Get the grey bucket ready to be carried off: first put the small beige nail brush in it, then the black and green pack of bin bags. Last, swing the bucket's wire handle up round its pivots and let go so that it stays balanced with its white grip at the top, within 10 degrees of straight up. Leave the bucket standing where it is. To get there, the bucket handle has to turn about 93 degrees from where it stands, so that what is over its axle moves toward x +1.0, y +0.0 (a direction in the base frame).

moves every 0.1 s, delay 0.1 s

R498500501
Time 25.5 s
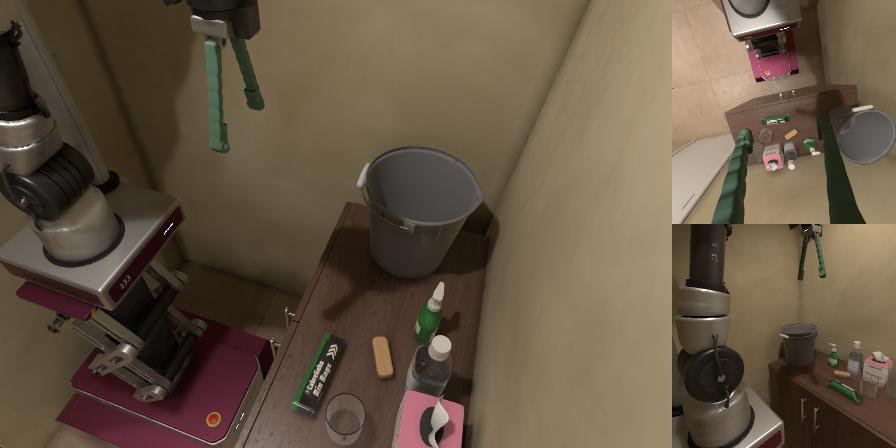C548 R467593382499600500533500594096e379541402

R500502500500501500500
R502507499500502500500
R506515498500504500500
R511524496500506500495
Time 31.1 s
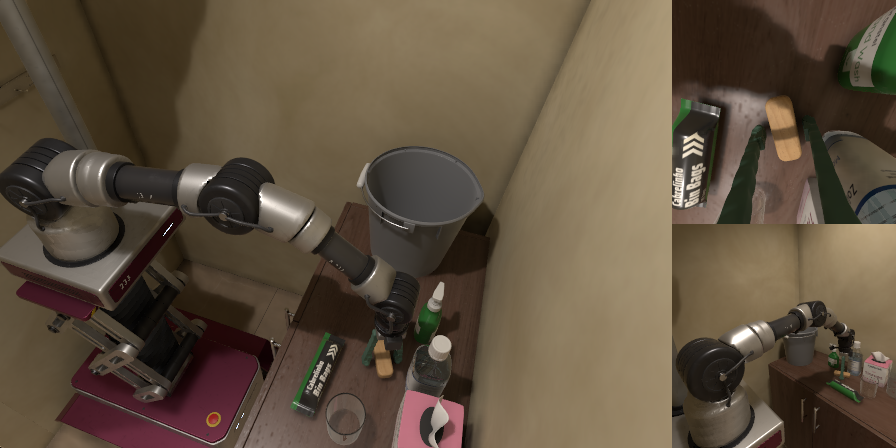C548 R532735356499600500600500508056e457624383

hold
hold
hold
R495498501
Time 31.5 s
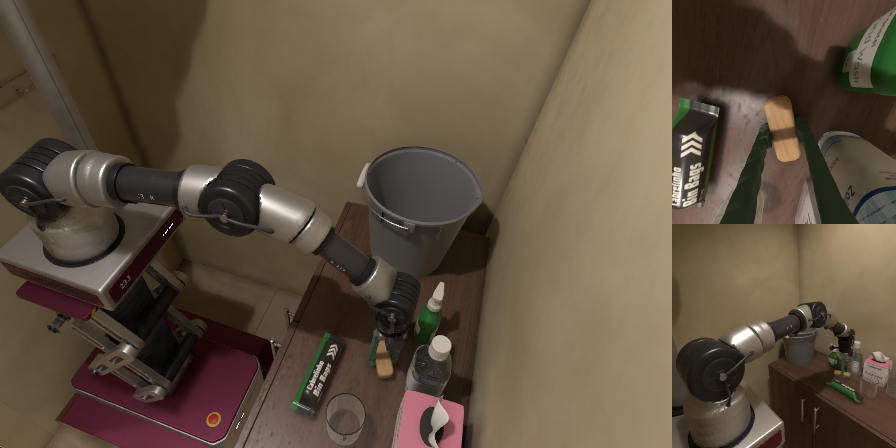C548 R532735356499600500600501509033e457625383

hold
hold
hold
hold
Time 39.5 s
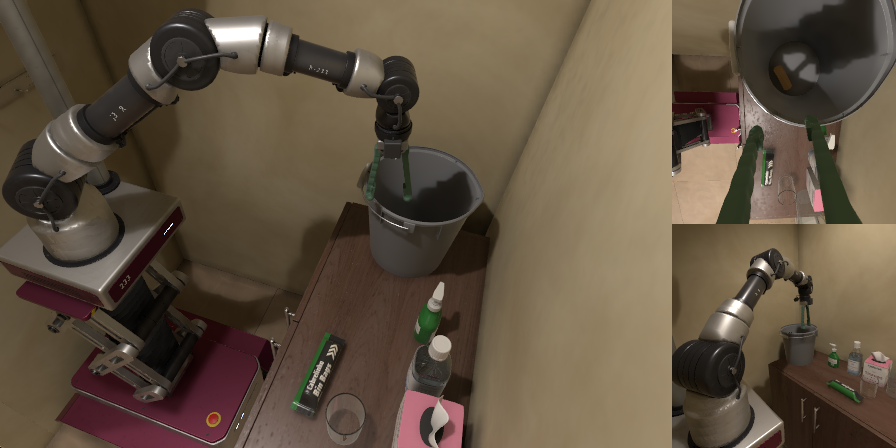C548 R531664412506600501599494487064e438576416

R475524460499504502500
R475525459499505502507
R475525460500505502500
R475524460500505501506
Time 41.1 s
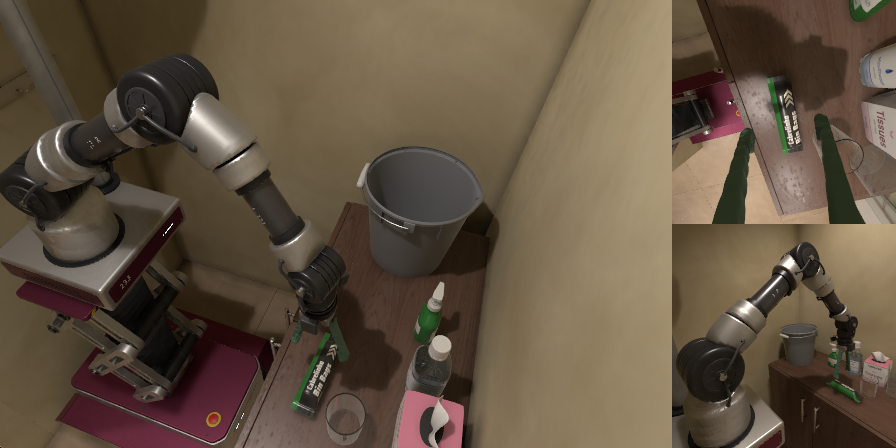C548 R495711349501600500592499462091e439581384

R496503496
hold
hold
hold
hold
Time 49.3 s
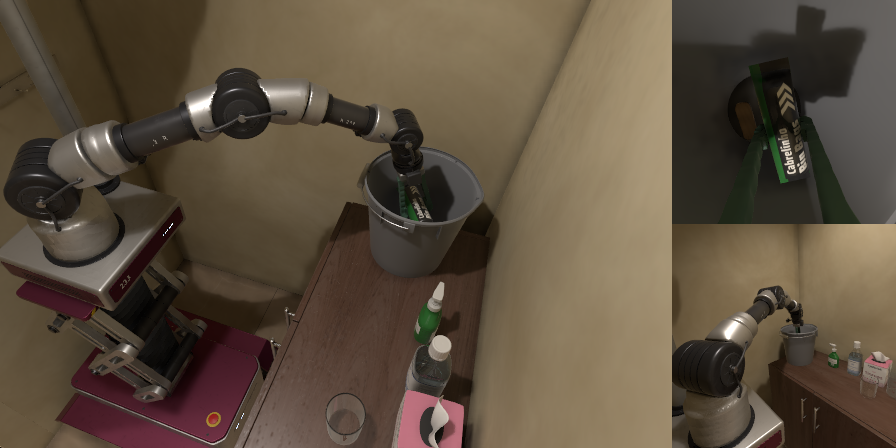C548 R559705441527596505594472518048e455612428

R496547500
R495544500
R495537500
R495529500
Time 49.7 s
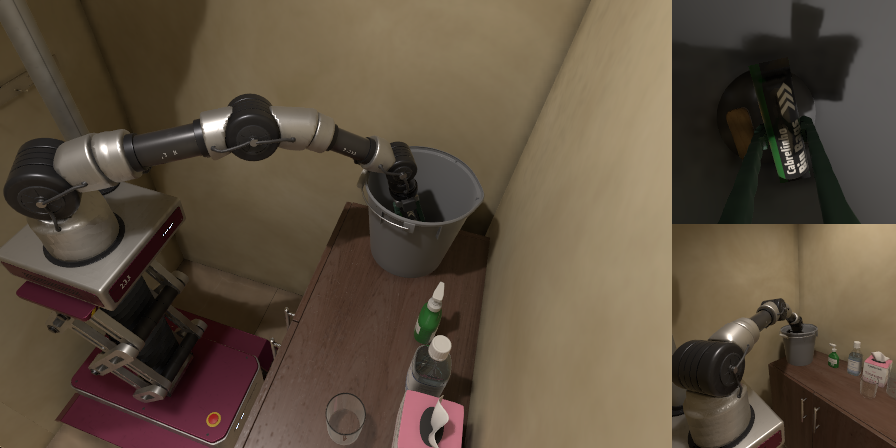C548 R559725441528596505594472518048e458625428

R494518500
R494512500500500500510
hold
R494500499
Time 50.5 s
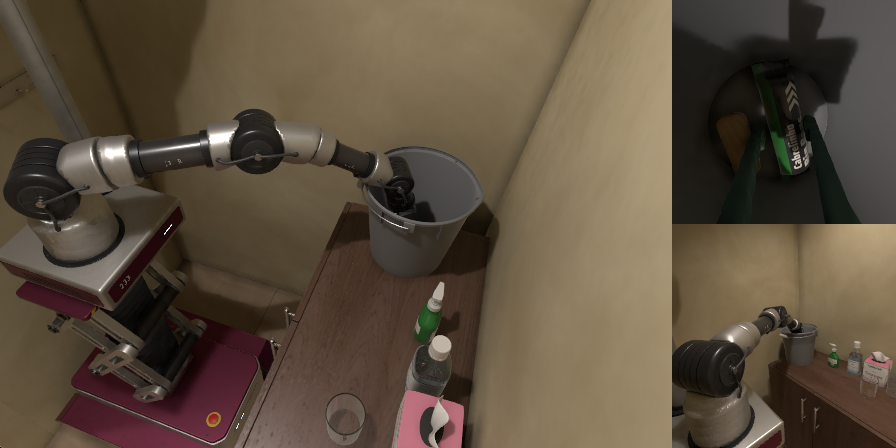C548 R559731441527596505594472518058e458630428

R493493500
R492487499
R490477499
R488467499
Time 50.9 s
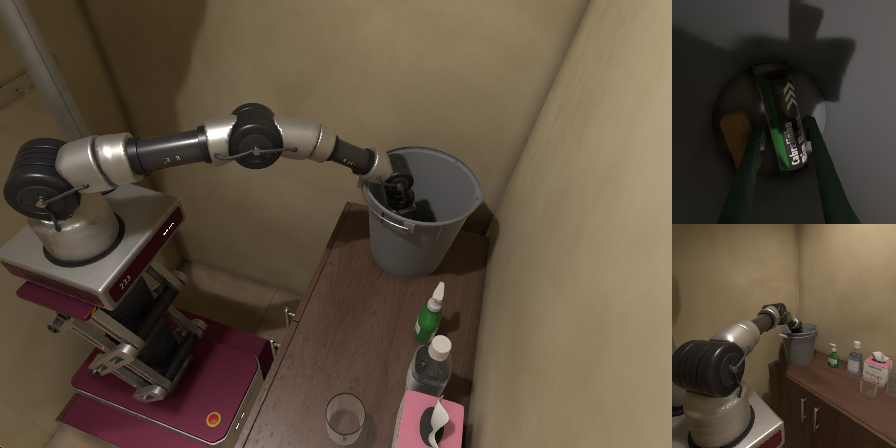C548 R557726441528596505594472518058e457623428

R487457499
R487451499
R488447498500500500500
R489446498500501499500
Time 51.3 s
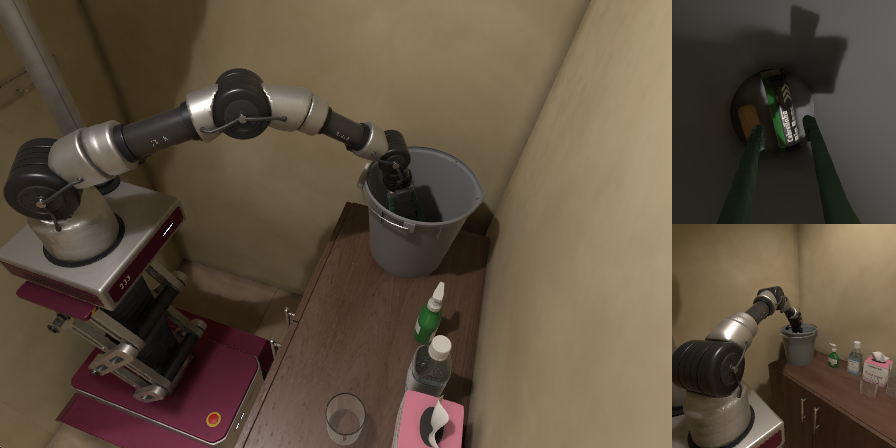C548 R553706441529596505594471518058e452604428

R489446499501502498500
R489446501502502497500
R489446501503503495500
R488446502503505493500
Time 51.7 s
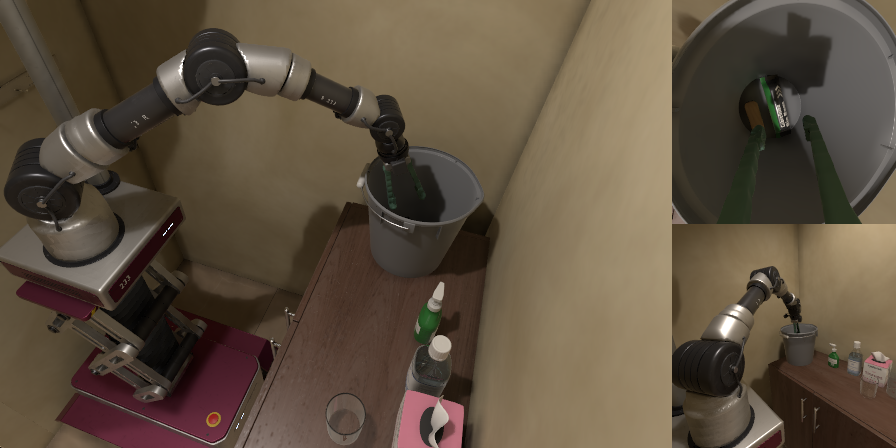C548 R550683440534594507593465514058e442585427

R487447503504506491500e484475491
R485448504505506490503
R476455503505507490500
R464464506506508489504
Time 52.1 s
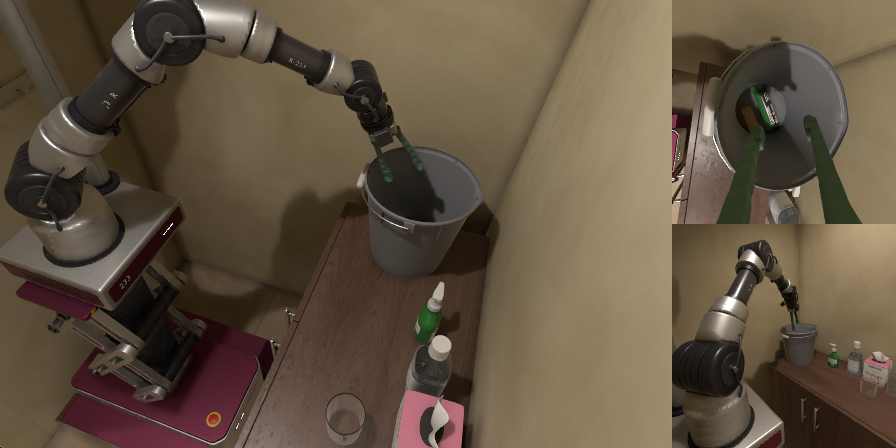C548 R543661441549587510587451502061e427566425

R454480508506508489500
R449494508505507489504
R452507508505507490500
R460516509505507490500
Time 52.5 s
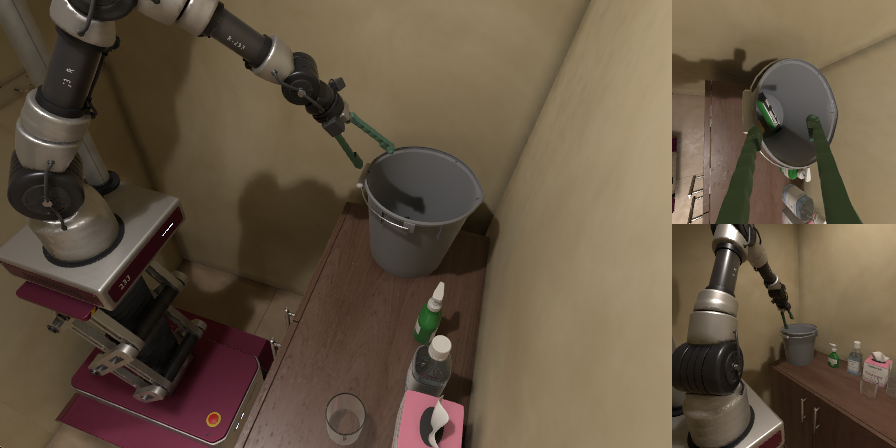C548 R523657444564576511577437487069e407553426

R475524507504506490500
R489529505504506492500
R498525503503504495500
R501514502502502497500
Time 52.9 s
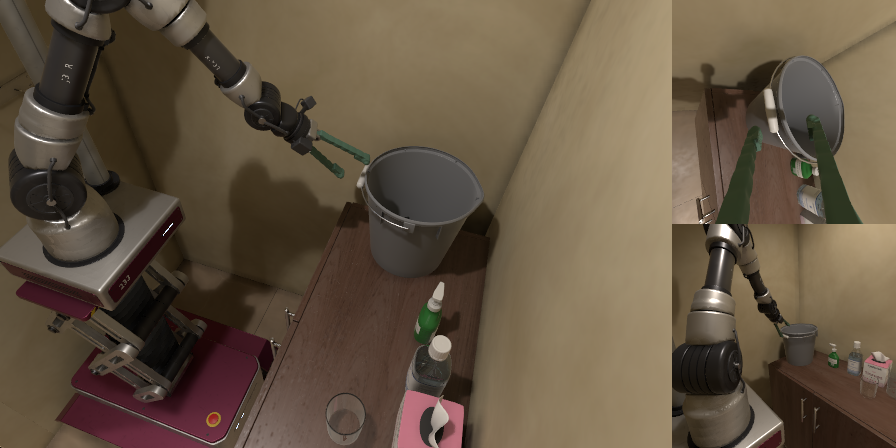C548 R517668446574567510567429477069e409555430

R499506502
hold
hold
hold
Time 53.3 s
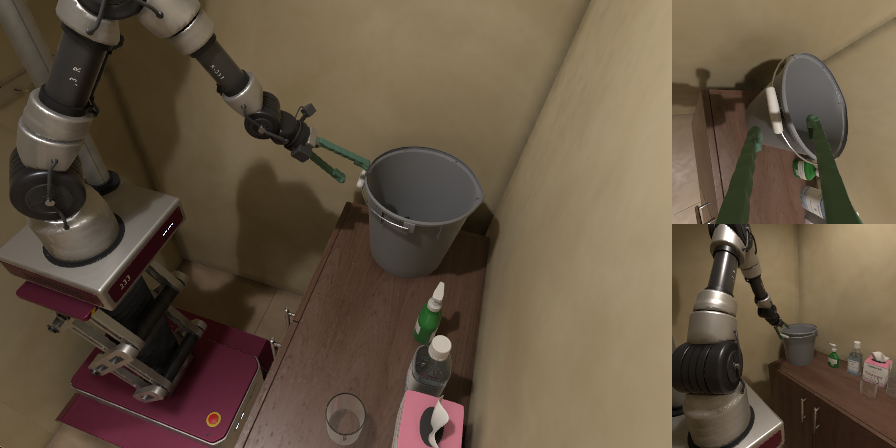C548 R517670446575566510566429476069e411556430

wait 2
R499498502
hold
R499499502
hold
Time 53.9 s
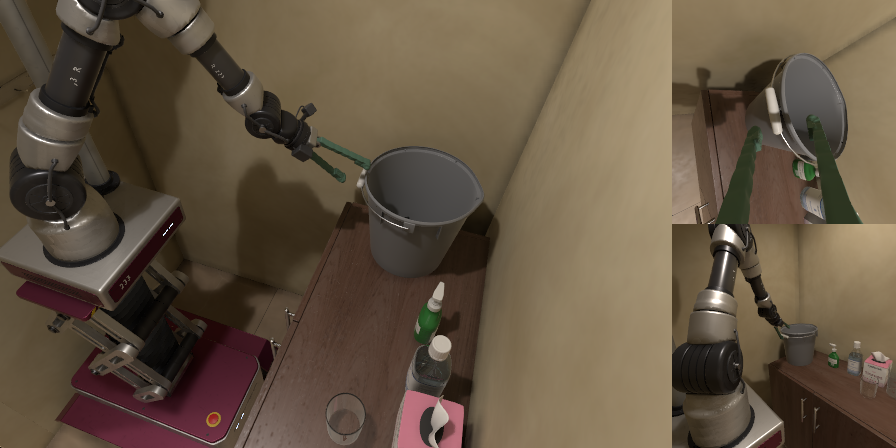C548 R517670446575566510566429476069e411556430

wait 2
R502502502
R506506502
R510510502
R512511502499499500500
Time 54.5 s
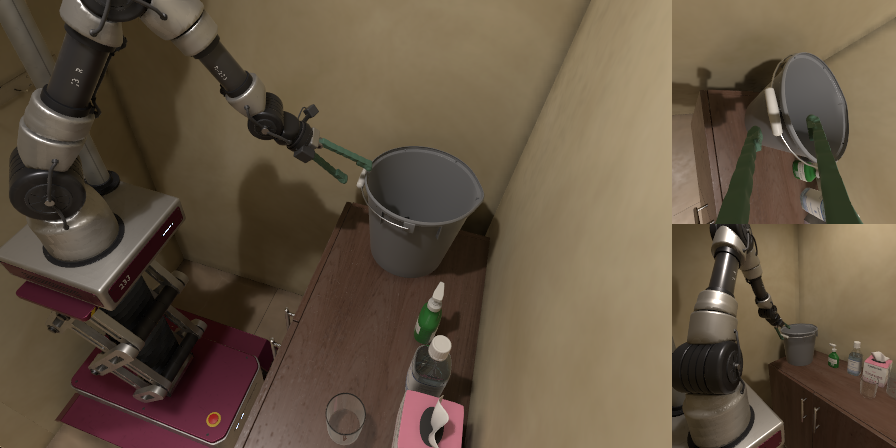C548 R519672446575566510566429476069e414558430

R513512502
R513511502
R511507502
R509502502
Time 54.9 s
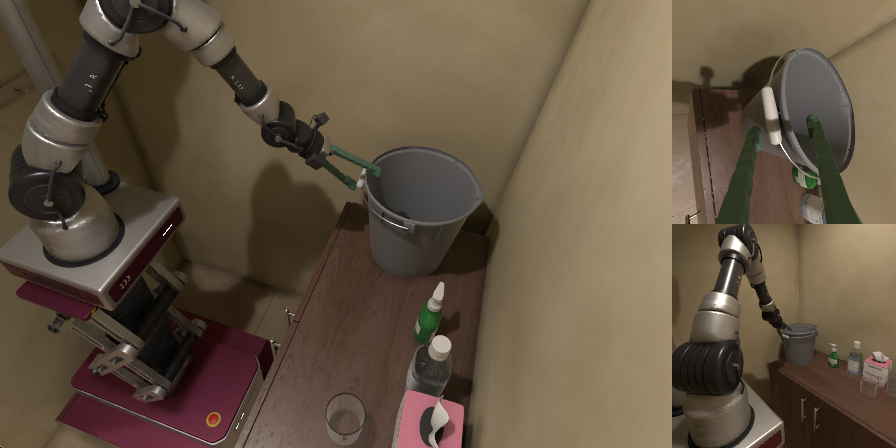C548 R526677446574566510566429477069e420563431

R505495501
R501490500
R499487500
R499486501
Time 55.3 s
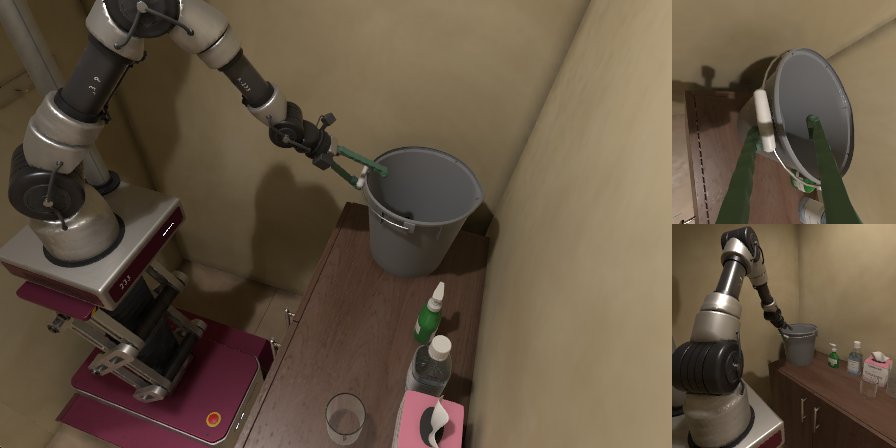C548 R528675446574566510566429477069e420562430

R500483501
R501481501
R501479500
R502478500
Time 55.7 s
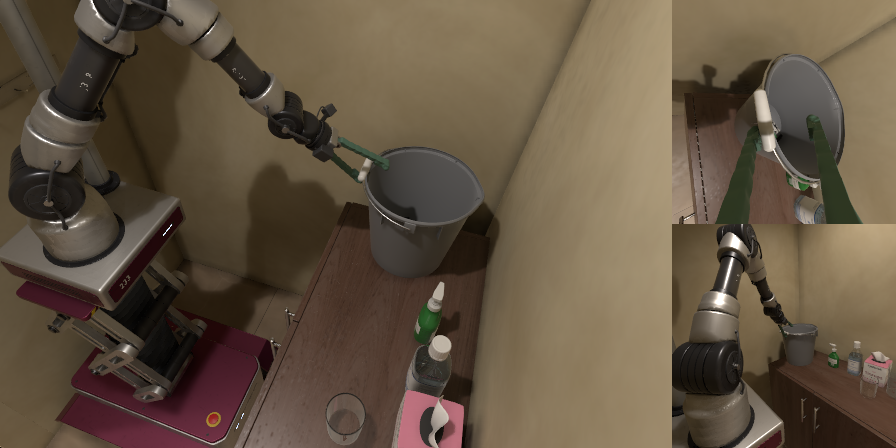C548 R528668446574566510566429477069e415559430

R504476499
R507474498500500501489
R511474497501500503500
R514476496502500506469
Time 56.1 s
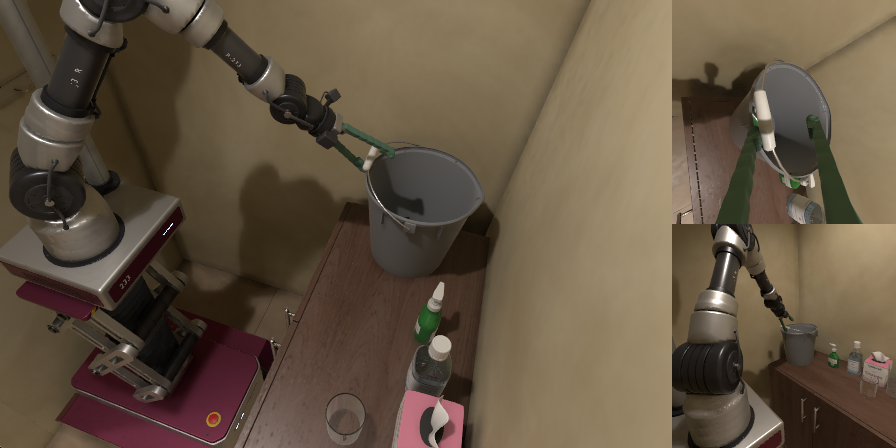C548 R531658445573567511568430477064e412556428

R517480496503500509500
R520482495504500512477e534519479
R522485494505500514500e542526478
R523487491505500515492e547533482
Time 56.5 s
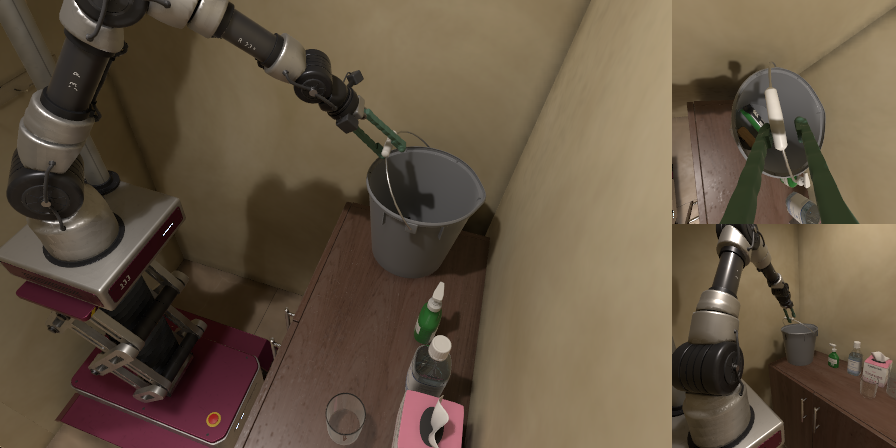C548 R540649443562577514577443473020e418559422

R524489492505499513500
R524491492505499512500
R522494493504500510500
R518497494503500508500
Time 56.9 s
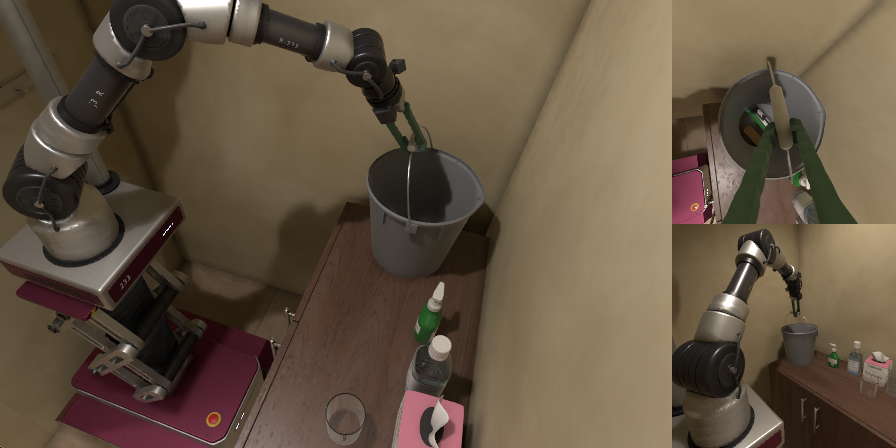C548 R551645439545587520588462470016e433571418

R512499496503500506500
R506500497502500504500
R501500499
R497500500500500500500
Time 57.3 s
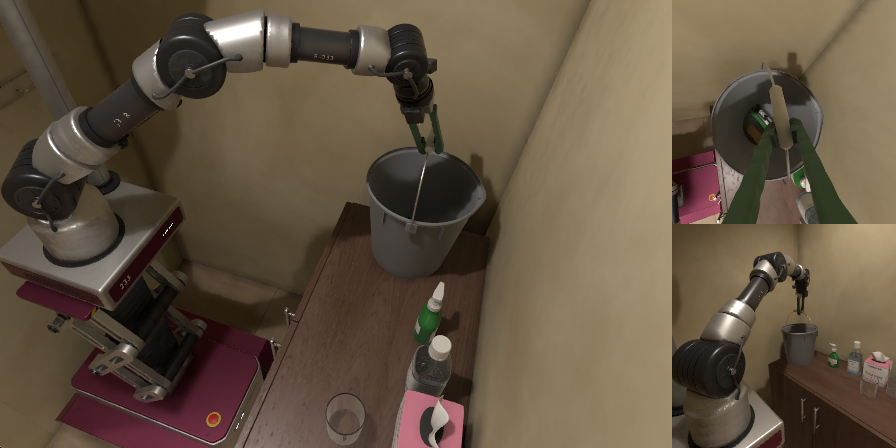C548 R557644437537590523591471469016e442582416

hold
hold
hold
hold
R496500500
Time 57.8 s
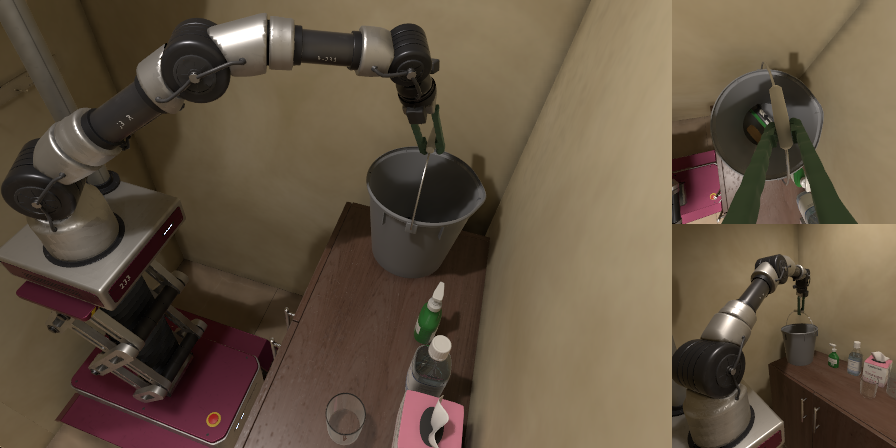C548 R557644437537590523591471469016e442582416

R496501499
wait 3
R496500500500500500529
hold
hold
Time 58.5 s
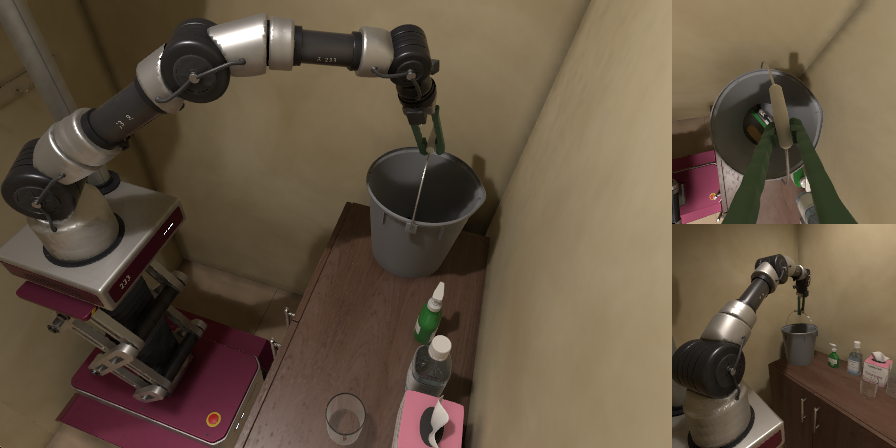C548 R557645436537590523591471469022e442582416

hold
hold
hold
R495498500500500499504
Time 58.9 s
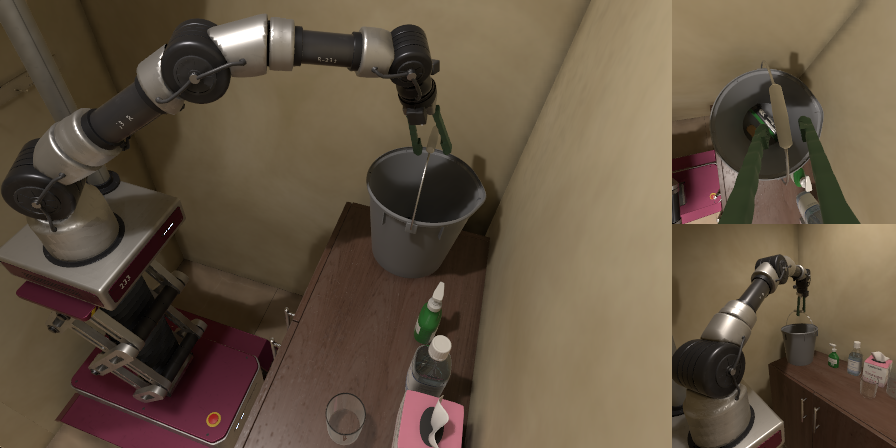C548 R557645436537590523591471469045e442582416

R493494499
R490486497500500500513
R487477495
R481472494500500500514
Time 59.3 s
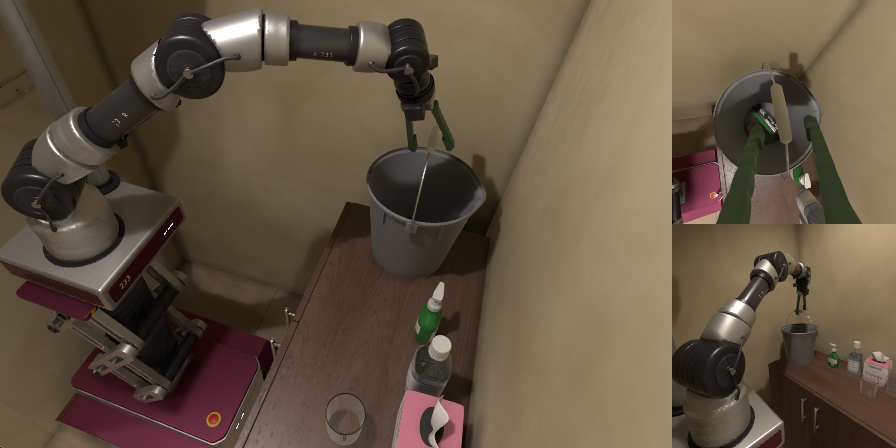C548 R555639435537590523591471469062e439578415

R473470493
R465470492500500500512
R461474493
R461479494500500500507
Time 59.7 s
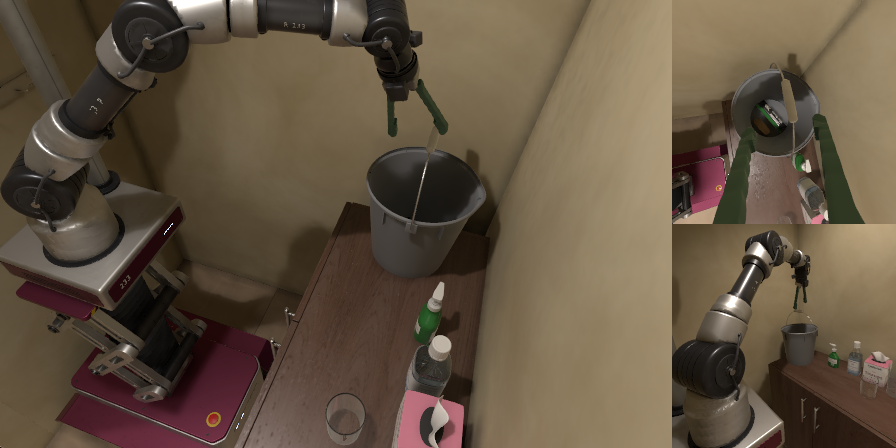C548 R542627431538590523590470469086e426564413

R464483496
R471488497
R482492499
R490496500
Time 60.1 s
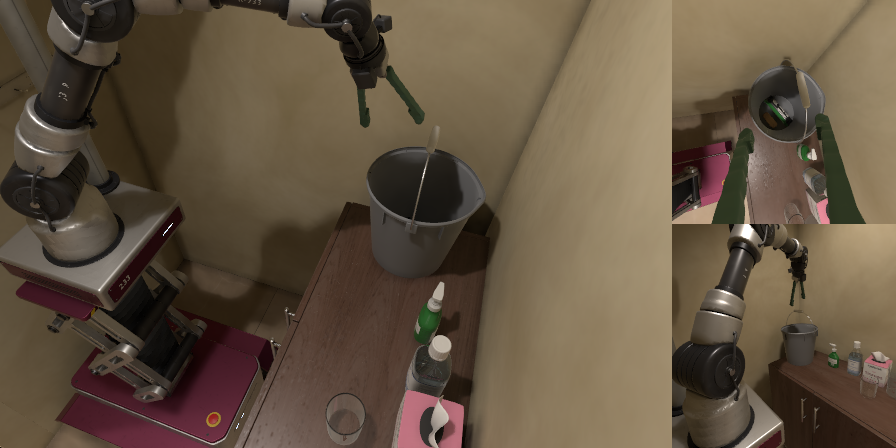C548 R530621429538589523590470469093e414555411

hold
hold
hold
hold
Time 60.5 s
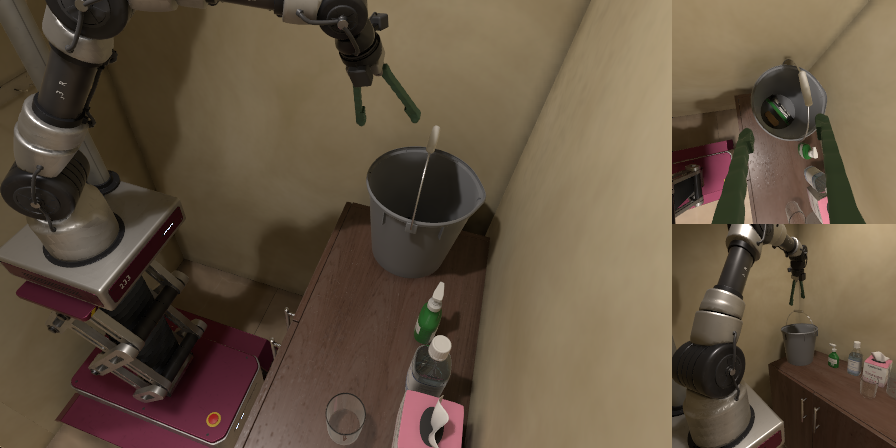C548 R530621429537590523590470469093e413554411

hold
hold
hold
hold
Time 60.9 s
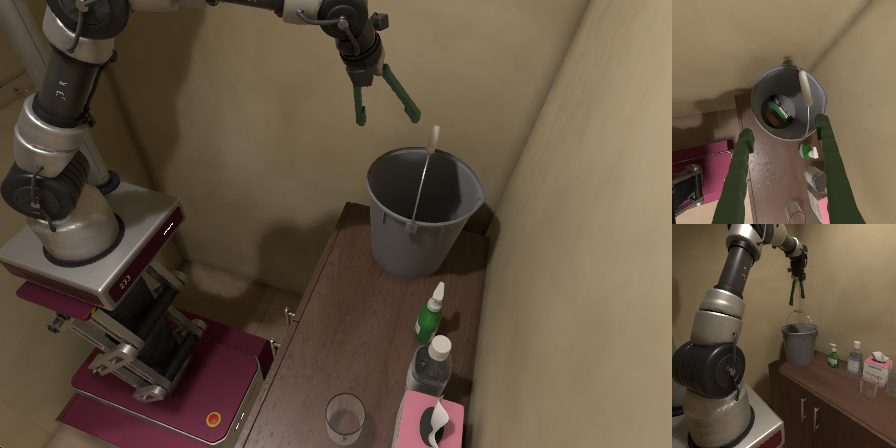C548 R530621429537590523590470469093e414554411

hold
hold
hold
hold
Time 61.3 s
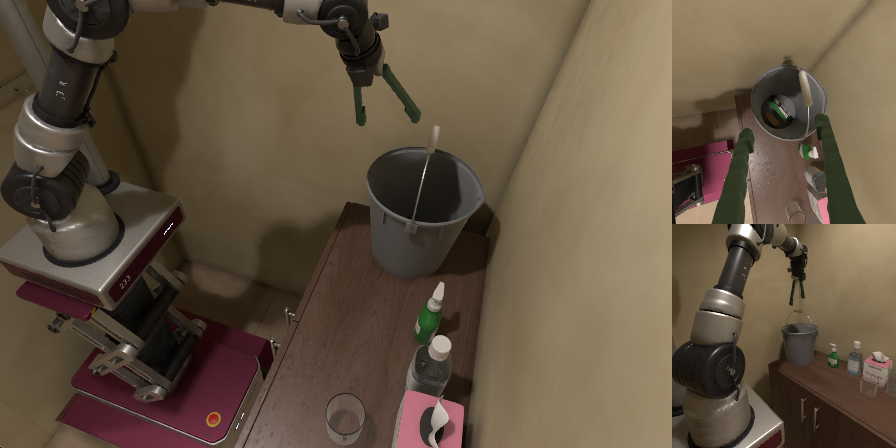C548 R530621429537590523590470469093e414554411

done
